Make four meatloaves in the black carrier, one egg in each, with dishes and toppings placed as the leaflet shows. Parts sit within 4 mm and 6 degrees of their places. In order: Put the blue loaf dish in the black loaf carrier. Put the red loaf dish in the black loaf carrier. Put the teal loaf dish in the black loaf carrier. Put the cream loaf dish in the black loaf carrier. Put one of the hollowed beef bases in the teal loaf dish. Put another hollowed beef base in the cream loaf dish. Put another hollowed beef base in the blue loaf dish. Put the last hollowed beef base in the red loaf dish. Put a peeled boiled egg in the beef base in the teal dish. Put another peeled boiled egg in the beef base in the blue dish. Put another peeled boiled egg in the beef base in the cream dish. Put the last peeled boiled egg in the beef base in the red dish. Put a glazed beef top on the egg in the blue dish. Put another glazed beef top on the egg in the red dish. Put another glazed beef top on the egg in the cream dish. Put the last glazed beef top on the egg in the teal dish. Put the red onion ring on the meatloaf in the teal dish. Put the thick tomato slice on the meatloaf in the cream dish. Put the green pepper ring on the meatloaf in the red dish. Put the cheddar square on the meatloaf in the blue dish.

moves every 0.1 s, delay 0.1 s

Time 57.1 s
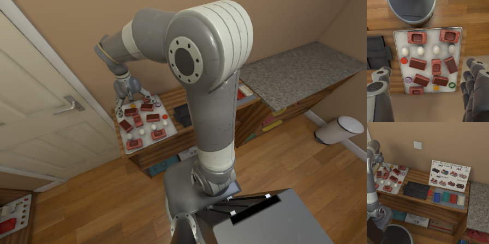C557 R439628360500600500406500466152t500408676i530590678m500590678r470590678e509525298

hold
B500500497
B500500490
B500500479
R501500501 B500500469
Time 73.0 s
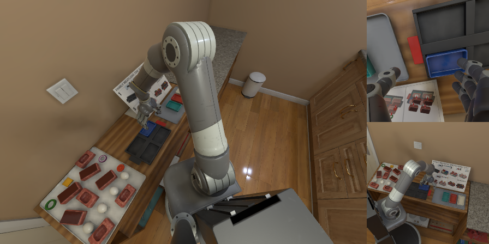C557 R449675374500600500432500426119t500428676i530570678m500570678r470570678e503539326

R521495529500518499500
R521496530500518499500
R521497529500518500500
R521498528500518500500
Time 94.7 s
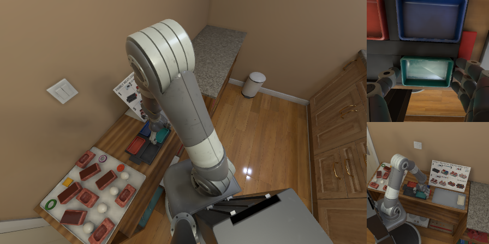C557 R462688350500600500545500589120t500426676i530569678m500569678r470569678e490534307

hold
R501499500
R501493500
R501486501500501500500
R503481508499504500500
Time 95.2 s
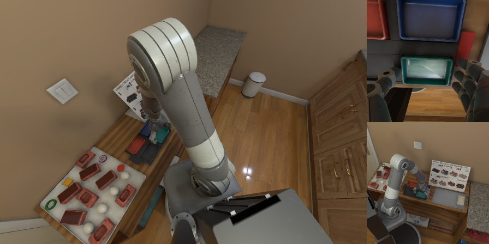C557 R463686350500600501545500589119t500428676i530570678m500570678r470570678e491533306

R506480518499508500500
R510483529500512500500
R513487535500515500500
R515490538500517500500
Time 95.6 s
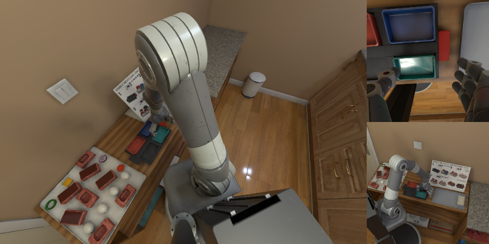C557 R466678360500600500558500582119t500428676i530570678m500570678r470570678e495531304

R515492541500518500500
R515494542500518500500
R516496542500518499500
R516496541500518499500
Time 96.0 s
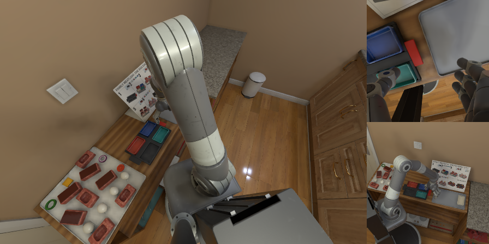C557 R473674378500600500578501563119t500428676i530570678m500570678r470570678e495534311

R515497541501518500500e492513518
R515498541501518500500
R515499541501518500500
R515499541501518500500
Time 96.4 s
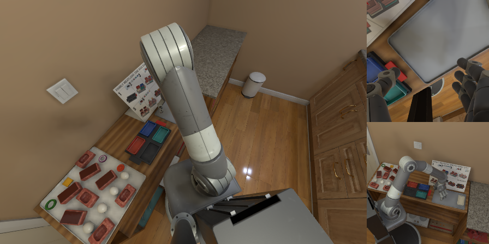C557 R480673396500600499593500538119t500428676i530570678m500570678r470570678e492540320

R516500541501517500500
R515501541501517500500
R515501541500518500500
R516502541500518500500
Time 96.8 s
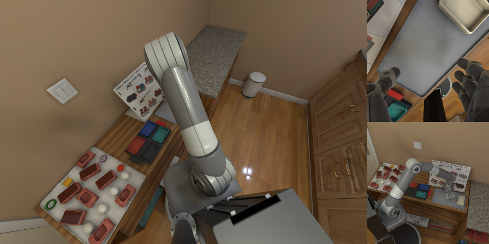C557 R487673414500600499599500511119t500428676i530570678m500570678r470570678e490548331

R515503541501518500500
R515504541501518500500
R515505541501517501500
R515507539501516501500
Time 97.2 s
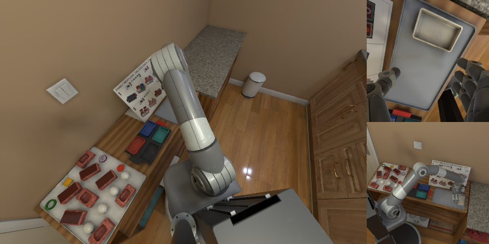C557 R494674433500600499599499483119t500428676i530570678m500570678r470570678e490561343

R514508535501515500500
R511510529501513500500
R508511523501510500500
R506511516501507500500
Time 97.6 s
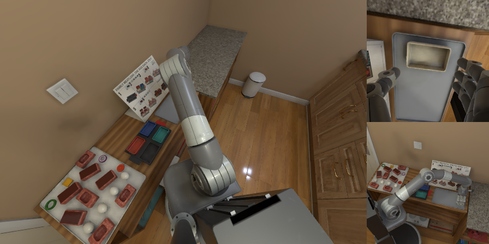C557 R499679447500600499592499462119t500428676i530570678m500570678r470570678e493575354

R503510509501504500500
R501506503
hold
R500499500501500500500
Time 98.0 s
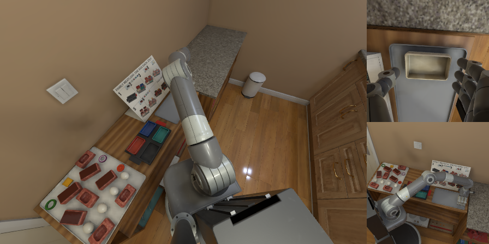C557 R501682451500600499590499457119t500428676i530570678m500570678r470570678e495581358

hold
R500500500t500498500i500502500m500502500r500502500
R501504501
R500508502500501500500
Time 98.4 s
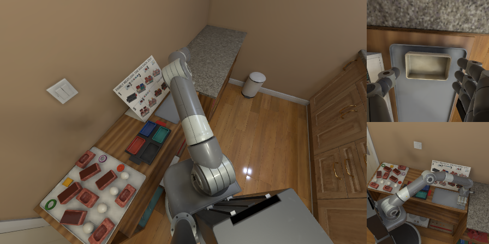C557 R501682451500600500590500457121t500427676i530571678m500571678r470571678e495581358

R500512502
R500513501
R500510499
R500506499
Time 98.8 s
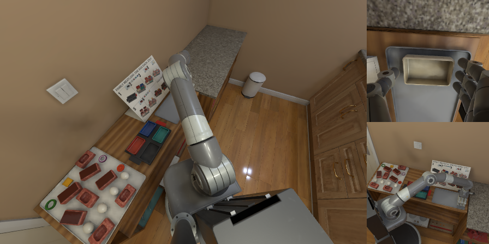C557 R501687452500600500590500456122t500426676i530572678m500572678r470572678e495584359

R500502500
hold
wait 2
Rt500507500i500495500m500496500r500496500
hold
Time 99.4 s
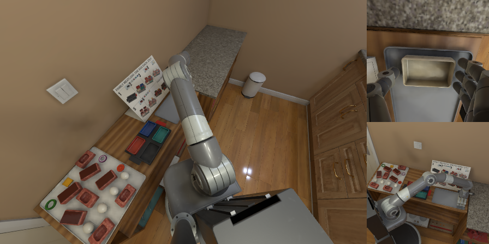C557 R501688452500600500590500456122t500426676i530572678m500572678r470572678e495585359

Rt500506500m500496500r500496500
Ri500495500m500496500r500495500
Ri500495500m500496500
Rt500501500i500495500m500496500r500495500
Rt500498500i500501500m500495500r500495500
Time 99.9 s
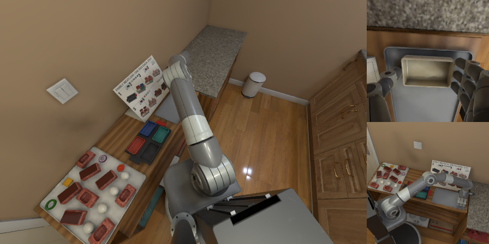C557 R501688452500600500590500456111t500432676i530565678m500566678r470565678e495584359

Rt500498500r500499500
Rt500501500i500499500m500501500
Rt500506501i500496500m500500501r500499500
Rt500511501i500494500m500498500r500496500
Rt500512501i500494500m500495500r500494500
R500497500
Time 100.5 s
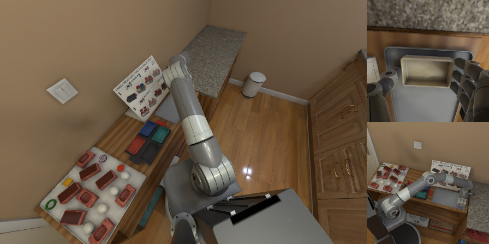C557 R501688452500600500590500456108t500432676i530564678m500564678r470563678e495584359

R500492500t500511500i500493500m500494500r500493500
R499485496500498500500
R496481488500496500500
R491481478500493500500i500494501
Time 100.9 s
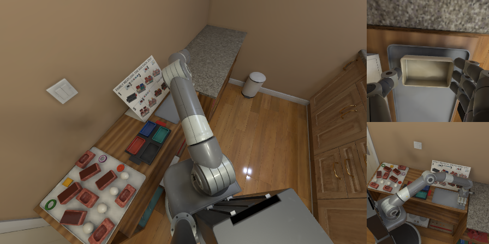C557 R500685451500600500590500457107t500432676i530563678m500563678r470563678e494582358

R487484468500489500500
R484487459500486500500
R481489453499485500500
R480491449499483499500
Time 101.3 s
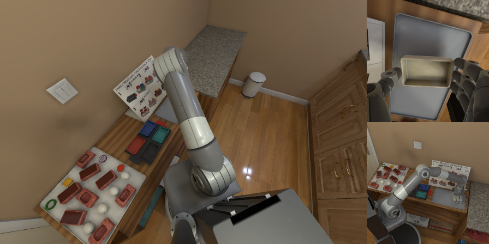C557 R494678435499600501597501475107t500432676i530563678m500563678r470563678e490567348

R480493449499483499500
R480494449499483500500
R480495449499482500500
R480496449499483499500
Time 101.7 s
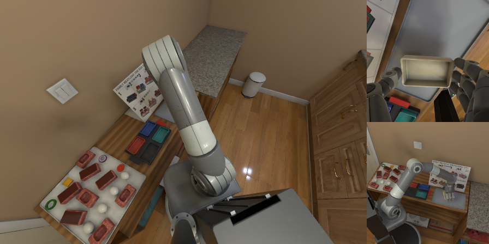C557 R485675412500600501600500501107t500432676i530563678m500563678r470563678e488551332

R480496449499483499500
R479498449499483500500
R479498449499483500500
R480499449499483500500
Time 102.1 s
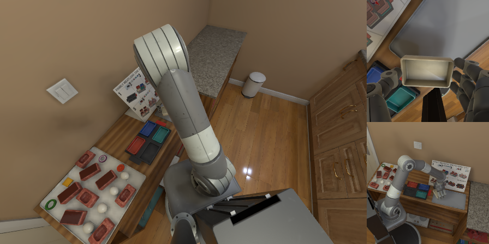C557 R476674389500600501596500528107t500432676i530563678m500563678r470563678e489540318

R480500449499483500500
R480500449499483500500
R480501449499483500500
R480502449499483499500
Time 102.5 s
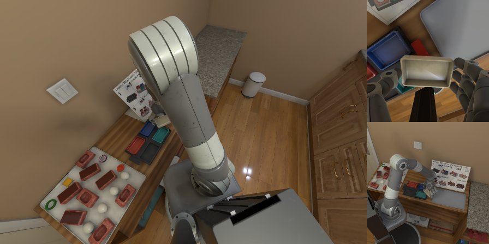C557 R466674366500600501585500553107t500432676i530563678m500563678r470563678e492533305

R480502450499483499500
R480503449499483500500
R480505449500483501500
R481506452500483500500
